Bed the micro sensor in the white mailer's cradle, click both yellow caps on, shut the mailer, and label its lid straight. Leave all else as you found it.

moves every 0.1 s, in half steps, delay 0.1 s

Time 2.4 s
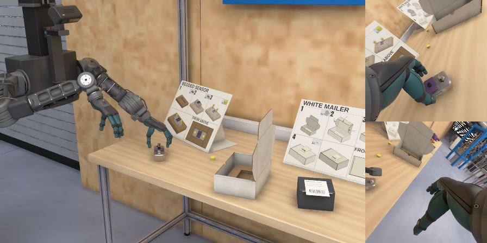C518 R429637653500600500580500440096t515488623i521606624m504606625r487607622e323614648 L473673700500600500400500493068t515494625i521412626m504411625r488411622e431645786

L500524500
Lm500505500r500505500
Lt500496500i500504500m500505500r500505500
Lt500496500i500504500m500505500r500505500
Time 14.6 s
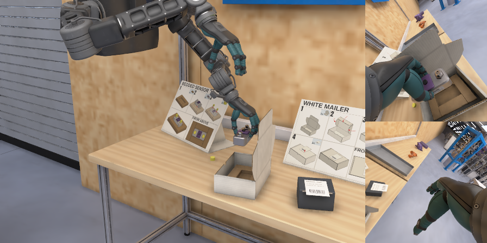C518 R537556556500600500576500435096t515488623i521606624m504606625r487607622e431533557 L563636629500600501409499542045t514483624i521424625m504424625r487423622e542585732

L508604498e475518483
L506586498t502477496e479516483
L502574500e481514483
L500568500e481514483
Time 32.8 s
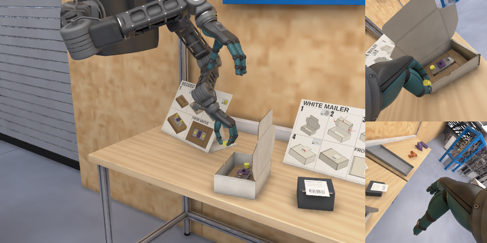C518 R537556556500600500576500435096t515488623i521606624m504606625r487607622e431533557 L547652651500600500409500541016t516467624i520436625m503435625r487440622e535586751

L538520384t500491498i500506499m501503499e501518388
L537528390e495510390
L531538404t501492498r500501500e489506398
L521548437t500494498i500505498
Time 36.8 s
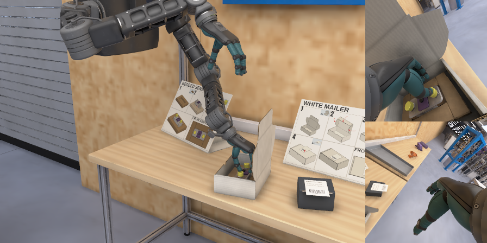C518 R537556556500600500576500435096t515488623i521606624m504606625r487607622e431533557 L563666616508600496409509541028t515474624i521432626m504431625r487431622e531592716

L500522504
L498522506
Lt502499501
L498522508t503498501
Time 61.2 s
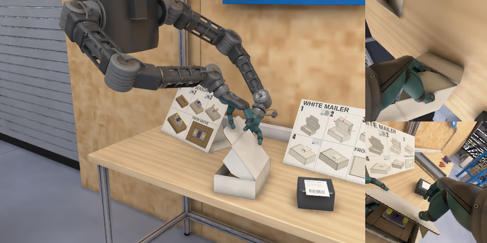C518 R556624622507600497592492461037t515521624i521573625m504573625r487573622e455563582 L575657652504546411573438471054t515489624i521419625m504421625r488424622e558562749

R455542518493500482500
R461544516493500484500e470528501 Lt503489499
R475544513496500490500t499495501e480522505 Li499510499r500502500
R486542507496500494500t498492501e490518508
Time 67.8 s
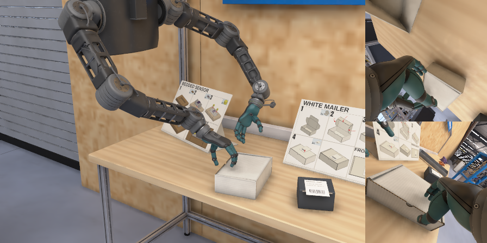C518 R544662628518598493590481460054t515512624i521582626m504578625r487583622e445581592 L576650668504546412574439471078t515500625i521407625m504407626r488407622e557554762

R473436405494492494500t500504500m500495500r500495500 L469456439498446540500t500490500i500512500m500512500r500512500
R469452389494490492500t500503500r500497500e436456421 L469454439498444542500t500490500i500512500m500512500r500512500
R468460381492490490500t500502499i500497499m500498499e432452427 L471452439496444542500t500490500i500512500m500513500r500512500
R468460379492492490500t499500500i500499500m500499500e431452437 L471452439496444542500t500490500i500512500m500513500r500512500
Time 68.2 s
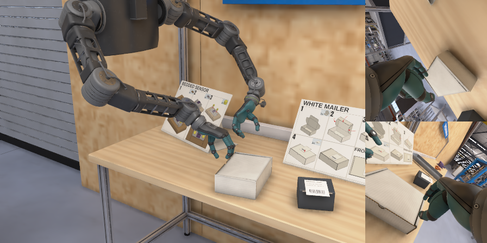C518 R540648611522597490590475465034t515522625i521570626m504571625r487571622e436573577 L572641657523549416592461502048t515486625i521424625m504424626r488422622e557553763

R466462381492492490500t500501500e427452445 L473452439498446540500t500490500i500512500m500513500r500512500
R462462382494490490500i500501500e426452452 L473450437498446540500t500490500i500507500m500506500r500508500
R460460384494490490500t500501500e422454460 L473448435496444540500t500489500i500505500m500505500r500506500
R454460386492490490500e420456468 L473448435496444542500t500497499i500503499m500503499r500504500
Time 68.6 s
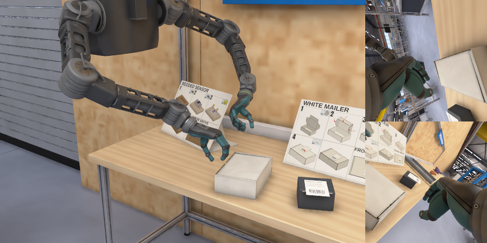C518 R533640586530594486591467473031t515523624i521569625m504570625r487570622e421563565 L567632645538557427591489539021t515474625i521438625m504439626r488437622e558552762

R451460388491490488500e419458476 L475444435496444542500t500499500i500501500m500502500r500502500
R445460389491490488500e417462482 L477440431498446542500t500498499i500501499m500501499
R441458391492490490500 L477438431498446542500t501493498i500503499m500502499
R437458395492490490500 L479436431498444540500t500498500i500499500m500500499
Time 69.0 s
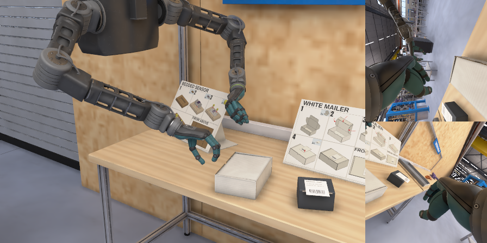C518 R523631563538591483589459481031t515524624i521569625m504570625r487570622e404554560 L561621632545568443568515572014t515470624i521440625m504441625r488440622e564545754

R431458399492490490500 L479432429498444540500t500498500i500501500m500501500
R430462409492490490500 L481432429498448538500t500495499i500502500m500501500
R440468427494492492500 L485440441500458532500t501491497i500505498m500502499e513478435
R453478446496494494500 L488450453499468524500t500501500i500498500m500499500
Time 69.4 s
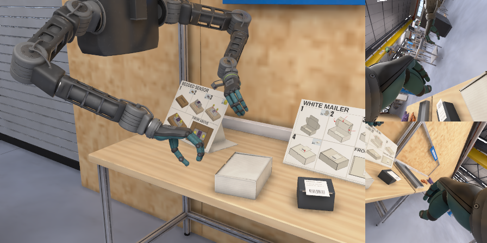C518 R510622542545587480587452491031t515524624i521569625m504570625r487570622e387550561 L557607618543581459529531590008t515465624i521442625m504442625r488440622e569539739

R462478456496496494500 L492454458499472520500t500500501i500499500m500499500
R456478454496496494500 L490450456499470520500t500498500i500501500m500501500
R445474447494494492500 L491438448497468522500t501493498i500504499
R437470441494492492500 L491428440497466526500t499504501i500498501m500499501e501476434
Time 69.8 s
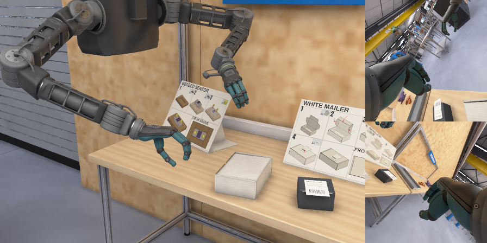C518 R500618532549585479586449495031t515524624i521569625m504570625r487570622e376555567 L554598609537587468503534594005t516462623i521442624m504442624r488440622e570536729

R425466436494492490500e457512530 L493418434499464528500
R414458428491492488500e461500524 L493402428499462528500
R404456427491490488500e463496524 L497392428499464526500
R399458431492490490500e467494520 L501386432497468522500m500499500
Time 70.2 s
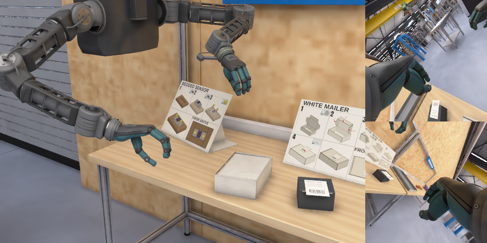C518 R485611519556580478582444503031t515524624i521569625m504570625r487570622e367558574 L552581596526593475473532591009t515465624i521441625m504441625r488440622e570530714

R397458435492490490500 L505386436499472518500
R393460439492490490500 L505386438499476516500
R391460443492492490500 L504408450499482512500
R389462447492492490500 L503452474
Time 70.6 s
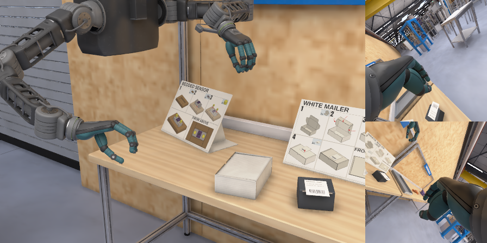C518 R464602506563575478578438512031t515524624i521569625m504570625r487570622e361556577 L552558583517596478450527582010t515466624i521440625m504441625r488440622e566521700

R388462451494490490500 L502490496500498502500
R385462449494490490500
R387460447494490490500
R387462449492492492500
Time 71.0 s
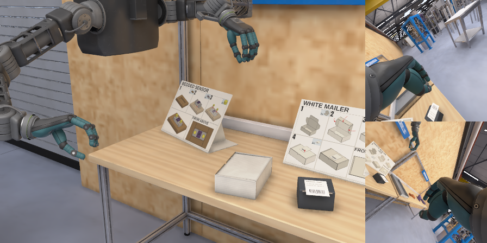C518 R440594495569569478572434521031t515524624i521569625m504570625r487570622e359553577 L552552580514597479446526580010t515466624i521440625m504440625r488440622e564519696

R412472462494494494500
R453486480
L500500500
hold
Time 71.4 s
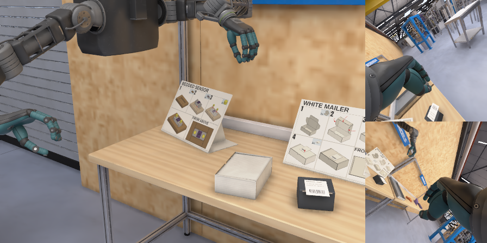C518 R423588488574564478568431527031t515524624i521569625m504570625r487570622e363551573 L552552580514597478446526580010t515466624i521440625m504440625r488440622e565519696

hold
hold
hold
L502500498
hold
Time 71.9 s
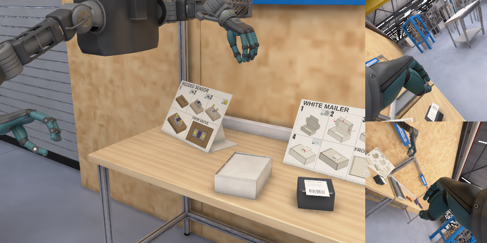C518 R423588488573565478568432527031t515524624i521569625m504570625r487570622e363551573 L552552580515597478446526580010t515466624i521440625m504440625r488440622e564519696

hold
hold
B500500502
B500500509
B500500519
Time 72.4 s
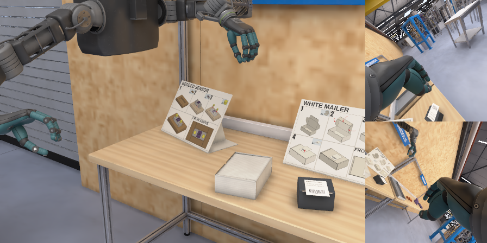C518 R423588488573565478568432527031t515524624i521569625m504570625r487570622e363551573 L552552580515597478446526580010t515466624i521440625m504440625r488440622e564519696

L502498500 B501500530
B502500540
B503500549
B503500557
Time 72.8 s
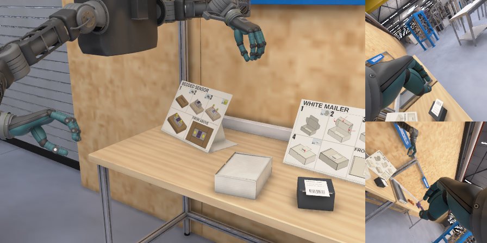C518 R439588487575565484566432532031t515524624i521569625m504570625r487570622e373551567 L561552588516597480440526576010t515466624i521440625m504440625r488440622e564519705

B503500565
B503499571
B504499576
B504499581
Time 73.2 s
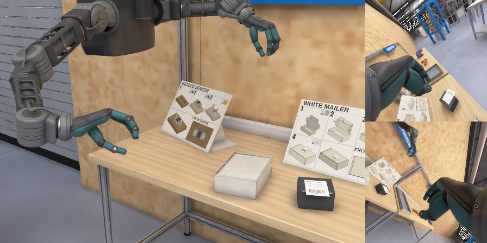C518 R476588489576565498559432543031t515524624i521569625m504570625r487570622e397551556 L578552611520597483428526564010t515466624i521440625m504440625r488440622e560519726

B504499584
B504499585
B505499585
B504498585
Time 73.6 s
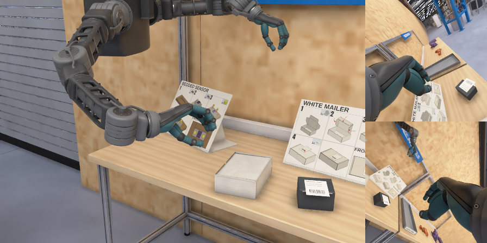C518 R523588501575565516547432556031t515524624i521569625m504570625r487570622e430551548 L593552643523597488415526545010t515466624i521440625m504440625r488440622e548519752

B504497582
R498500498500500500500 B503498578
R500500500 B503498573
B502498567
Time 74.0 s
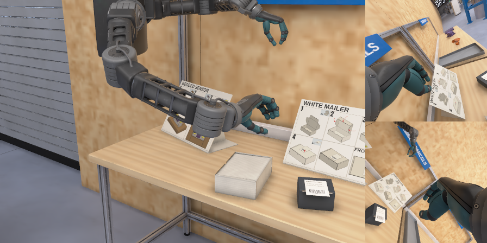C518 R566588523569565533533432565031t515524624i521569625m504570625r487570622e464551547 L600552678525597493406526524010t515466624i521440625m504440625r488440622e532519773

B502498560
B502499552
B502499543
B501498533
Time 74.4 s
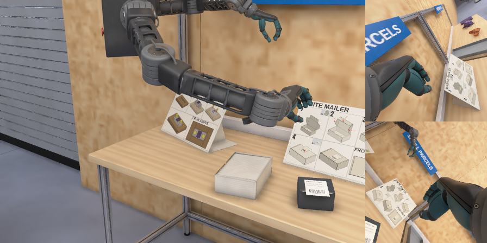C518 R593588547562565545521432570031t515524624i521569625m504570625r487570622e489551552 L600552705526597498404526507010t515466624i521440625m504440625r488440622e516519786

B500499523
B501500513
hold
hold
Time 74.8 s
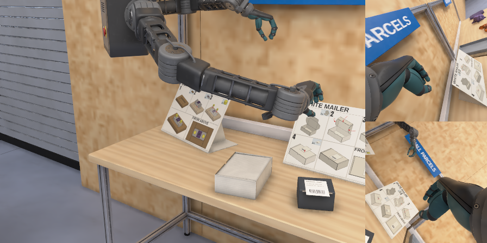C518 R603588558558565549515432571031t515524624i521569625m504570625r487570622e499551555 L598552716526597500403526500010t515466624i521440625m504440625r488440622e508519791

hold
hold
hold
hold
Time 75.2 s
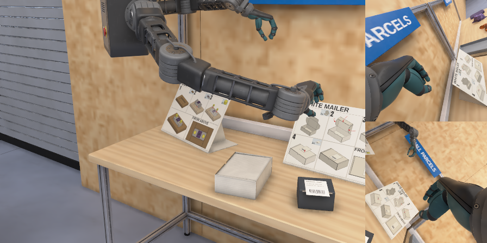C518 R603588558559565549515432571031t515524624i521569625m504570625r487570622e499551555 L599552716526597500403526500010t515466624i521440625m504440625r488440622e509519791

hold
R500504500 L500504500
R500512500e500512500 L500512500e500512500
R500522500e500524500 L500524500e500524500
